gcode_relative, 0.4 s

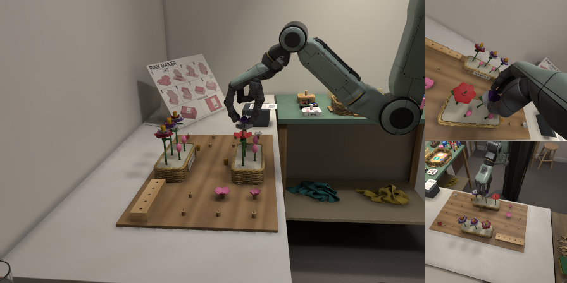R 480 250 958, 5 1 -100, 95 32 5, 32, tips 20 30 149, 31 81 150, 8 82 150, -14 49 76. Base. Camera -197 1060 1261, 67 -66 -34, -72 -70 -4

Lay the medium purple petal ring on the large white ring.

G91 G1 X0.1 Y0.6 Z-9.0 A0.0 B0.0 C0.0 S28.7
M100 (thumb) -1.0 -0.1 -0.4
